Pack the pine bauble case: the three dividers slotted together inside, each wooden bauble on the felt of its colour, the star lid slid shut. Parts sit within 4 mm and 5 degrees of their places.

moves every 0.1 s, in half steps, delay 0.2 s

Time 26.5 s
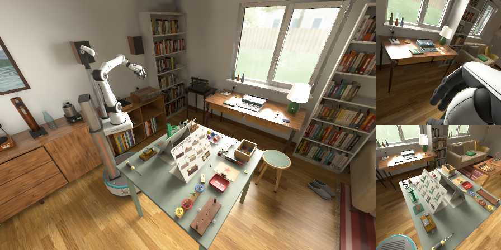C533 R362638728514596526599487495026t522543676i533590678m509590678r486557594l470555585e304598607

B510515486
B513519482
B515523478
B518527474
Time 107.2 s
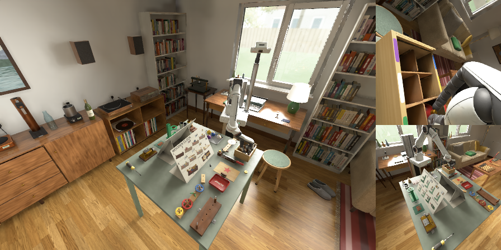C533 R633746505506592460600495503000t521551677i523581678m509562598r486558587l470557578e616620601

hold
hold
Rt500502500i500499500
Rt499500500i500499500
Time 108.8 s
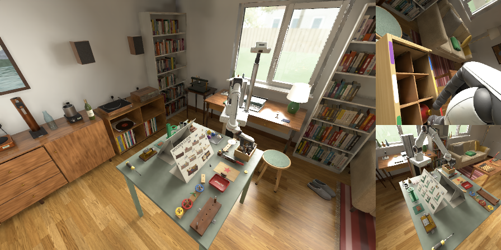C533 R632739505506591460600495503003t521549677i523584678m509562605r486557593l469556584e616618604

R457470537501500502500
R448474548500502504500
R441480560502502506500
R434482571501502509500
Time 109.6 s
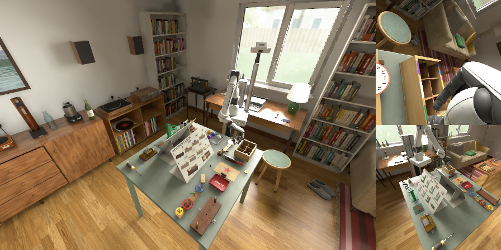C533 R608730528497592460600504500003t521549677i523584678m509562605r486557594l470556584e614607623

R433494581507504510500
R434496586507504510500
R433498588507504507500
R435498587507504507500
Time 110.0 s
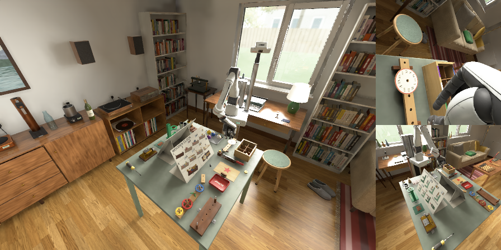C533 R593729546489593464599511498003t521549677i523584678m509562605r486557594l470556584e614603633

R435500584
R435500587506502501500
R435504587504502495500
R435506584501500490500
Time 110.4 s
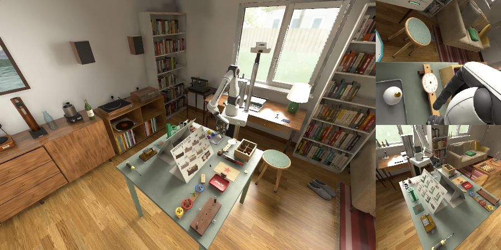C533 R579729565486593466599513496003t521549677i523584678m509562605r486557594l470556584e613601641

R439506582497500488500
R445506573497500488500
R451508567497498488500
R458510560498498489500
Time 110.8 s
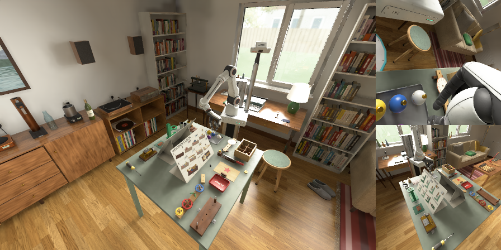C533 R566730582495593463600504496003t521549677i523584678m509562605r486557594l470556584e605603643

R463510553497500492500
R468510547498500497500
R476512537501500497500
R483514525502500499500
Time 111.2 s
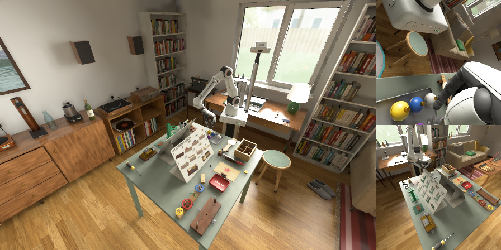C533 R557732595502592460600497497003t521549677i523584678m509562605r486557594l470556584e597605645

R489510516
R497504507
hold
hold
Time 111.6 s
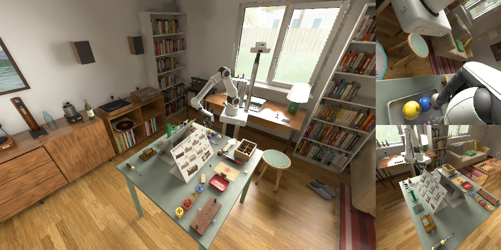C533 R555734598502592460600496497003t521549677i523584678m509562605r486557594l470556584e594607646

hold
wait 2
R502500499
hold
hold
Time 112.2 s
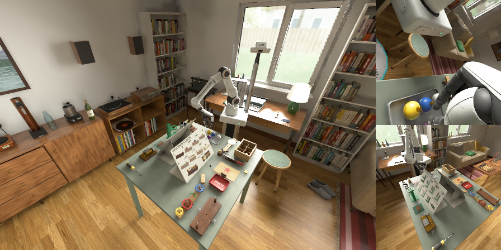C533 R555734598502592461600496497003t521549677i523584678m509562605r486557594l470556584e594607645

hold
R512514504
R519528507
R518534505
R511532502
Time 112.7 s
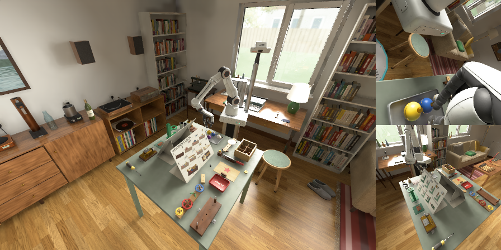C533 R557737598502592461600496497003t521549677i523584678m509562605r486557594l470556584e593607645

R507528503
R504524502
R503518501
R503514501
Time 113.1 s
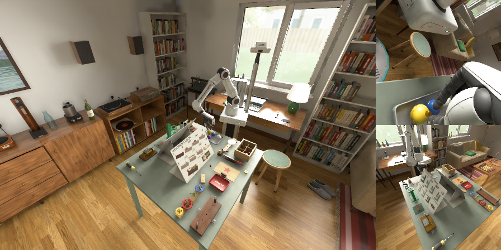C533 R559745599502592461600496497003t521549677i523584678m509562605r486557594l470556584e590609644

R501508502
hold
hold
Rt501504500i500497500
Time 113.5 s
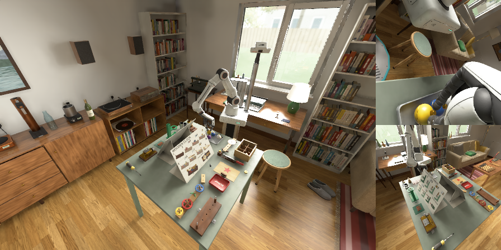C533 R559746599502592461600496497003t521549677i523584678m509562605r486557594l470556584e589610643

Rt500506500i500495500
Rt500506500i500494500
Rt500502499i500497499
Rt501504498i501496498m500500497r500501497l500500498
Rm500500495r500500496l500500496
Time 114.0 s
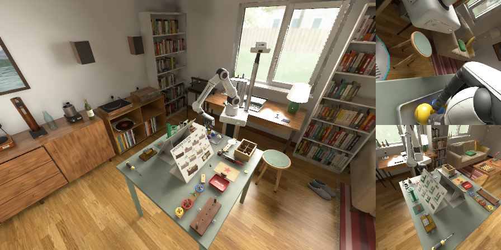C533 R559746599502592461600496497000t521552677i522582679m509562605r486557594l470556584e589610643

Rr500500496
Rm500500496r500500496l501501497
hold
Rm500500497r499501497l500501498
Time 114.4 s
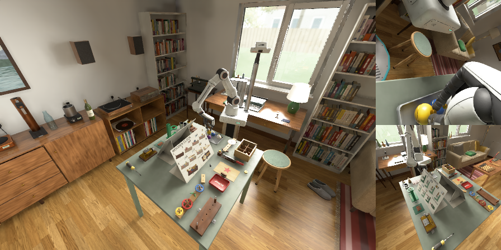C533 R559746599502592461600496497000t521552677i523582678m509562600r486557589l470556580e589610643

R501488502
R501476502
R500466504
R500460507
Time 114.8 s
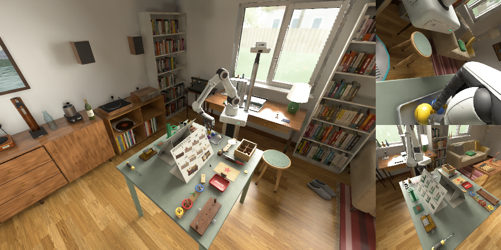C533 R559745599502592461600496497000t521552677i523582678m509562598r486558586l469557578e590609644

R500458514
R504458517
R514456510
R527456497
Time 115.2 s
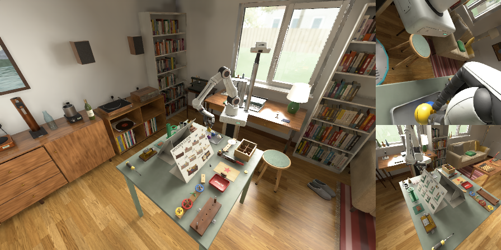C533 R559736601502592461600497497000t521552677i523582678m509562597r486558586l469557578e596605647

R544456479
R557460463500498500500
R565464449
R570468438499498498500
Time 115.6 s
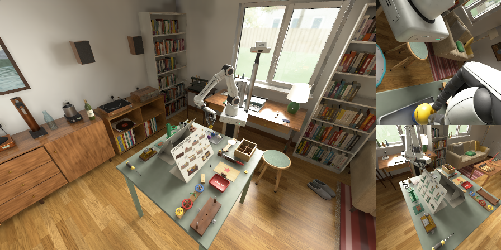C533 R566727599501592461600497497000t521552677i523582678m509562597r486558586l469557578e608601649

R574474433
R575478428498498497500
R574482426498496497500
R573484425
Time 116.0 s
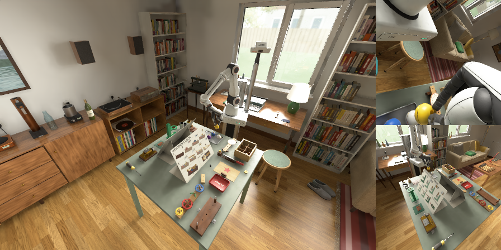C533 R581720585501592462600498498000t521552677i523582678m509562597r486558586l469557578e618599650

R573488425
R571490426496498498500
R572492423496496498500
R571494421
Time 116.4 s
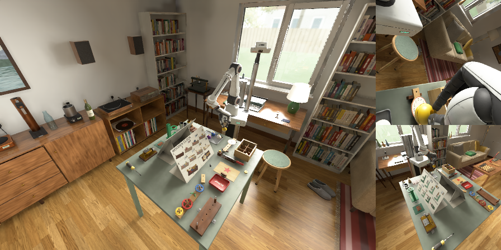C533 R599717566502592462600497500000t521552677i523582678m509562597r486558586l469557578e622598648

R571496421
R571498421496498498500
R568500421
R569504420498498497500
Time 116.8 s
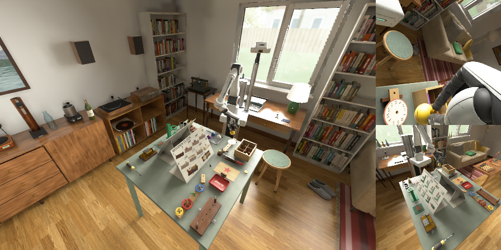C533 R613716552503592462600497501000t521552677i523582678m509562597r486558586l469557578e623599643

R568506421
R566510422497498499500
R562512427
R556516435
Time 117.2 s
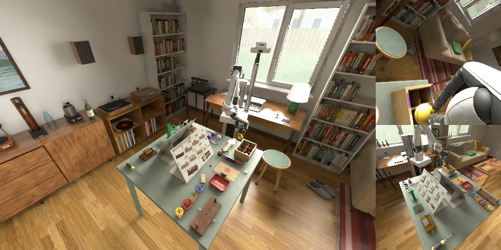C533 R628717534504592462600497503000t521552677i523582678m509562597r486558586l469557578e623602632

R545518447
R535522458
R522522471
R514522484
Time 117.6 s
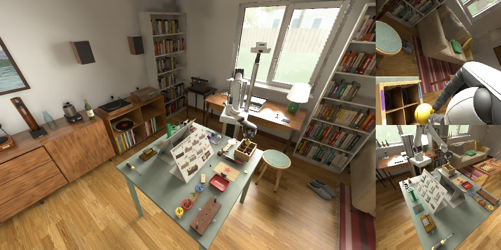C533 R640721521504592462600497503000t521552677i523582678m509562597r486558586l469557578e624605623

R504514495
R500504500
hold
hold
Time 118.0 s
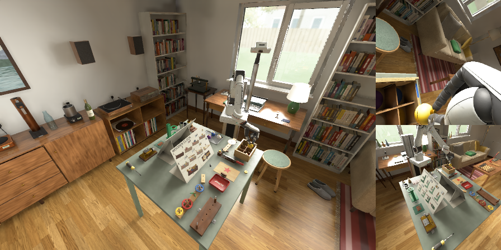C533 R643725517504592461600497503000t521552677i523582678m509562597r486558586l469557578e624607620

hold
hold
R498498504
hold
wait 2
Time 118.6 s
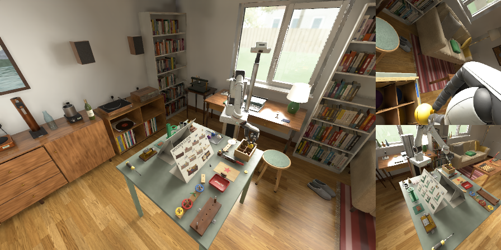C533 R642725517505592461600496503000t521552677i523582678m509562597r486558586l469557578e623607620

R497512502499500498500
R495526503500500496500
R495538503500500496500
R497540502498500497500
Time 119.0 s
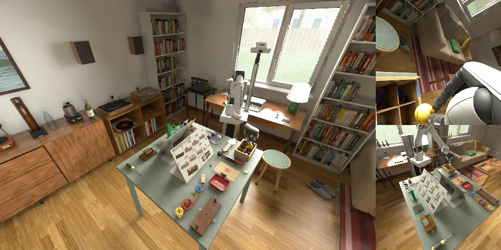C533 R642728517506592461600495503000t521552677i523582678m509562597r486558586l469557578e623608618

R499544503
R499542503
R499538503500500500500
R499530503
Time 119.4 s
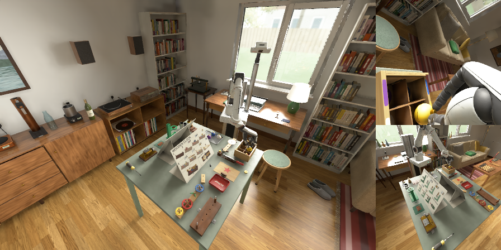C533 R642738517507591460600493503000t521552677i523582678m509562597r486558586l469557578e621611612

R499522503
R499518503
R499512503
R499508503
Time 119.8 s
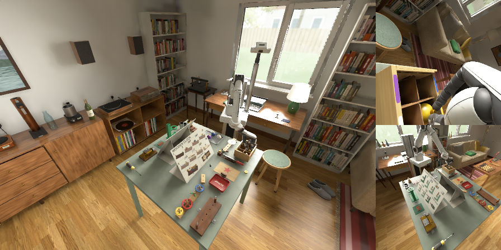C533 R642745517507592461600493503000t521552677i523582678m509562597r486558586l469557578e620613609

hold
R499500503
hold
hold
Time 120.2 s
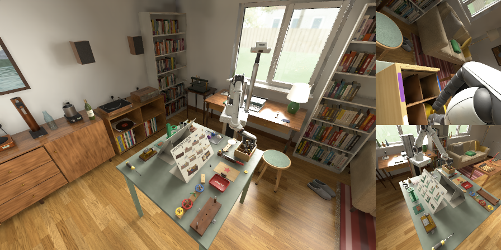C533 R642745517507592460600493503000t521552677i523582678m509562597r486558586l469557578e620614608

Rt500502500i500498500
Rt501500500i500499500
Rt500499500i500501500
Rt500498500i500502500
Rt500498500
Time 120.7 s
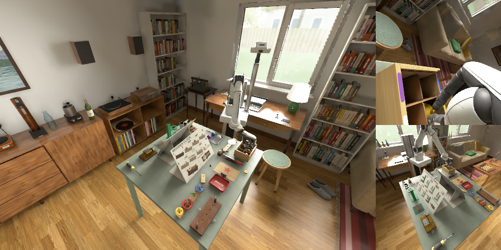C533 R642745517507592460600493503000t521551677i523582679m509562597r486558586l469557578e620614608

Ri500502500
Rm500500501r500500501
Ri499500500m500500503r500500503l500499502
R498494501l500500502
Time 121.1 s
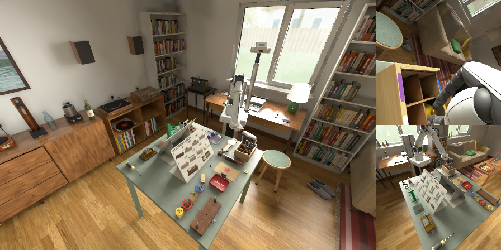C533 R642745517507592460600493503003t521549677i523584678m509562598r486558587l469557578e620614608

R499484498t500499500m500500503r500500503l500500502
R498472494m500500503r500500503l501500502
R499462491m499500503r500500503l501500502
R489460498500502500500m499500503r500500503l501500502
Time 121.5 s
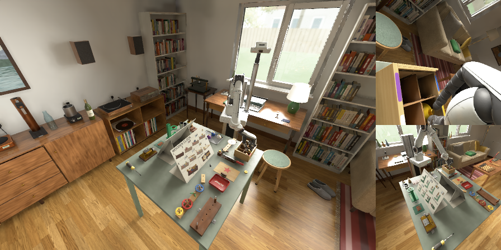C533 R642743516507591460600493503003t521549677i522584679m509562602r486558590l469557581e620613609

R470462510500504500500m500500503l500499502
R451466524500506500500m500500502
R439472535501508502500l501499501
R431478540502512503500r500500501
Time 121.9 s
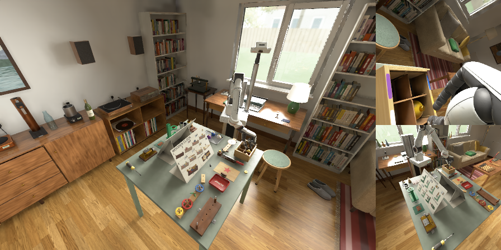C533 R636735517506592460600494500004t521548677i522584679m509562605r486557593l469556584e619610615

R421482546503516505500
R417484551503518505500
R415488557503520505500
R415490557503522505500
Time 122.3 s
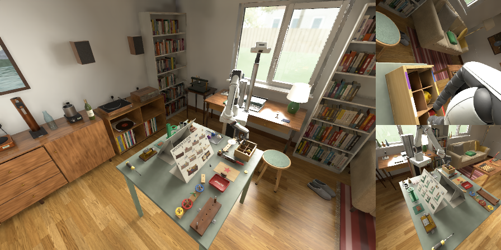C533 R619731527500592461599496489004t521548677i522584679m509562605r486557594l470555584e617605624

R416492559503522505500
R416494559503524505500
R418496560504524502500
R417498563503524501500
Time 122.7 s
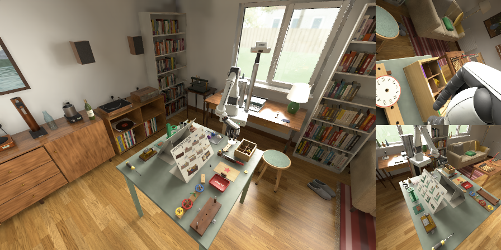C533 R598729541490592463596498471004t521548677i522584679m509562605r486557594l470555584e615602634

R417498563503524501500
R417500563504526502500
R420502564504524502500
R421502565502522503500
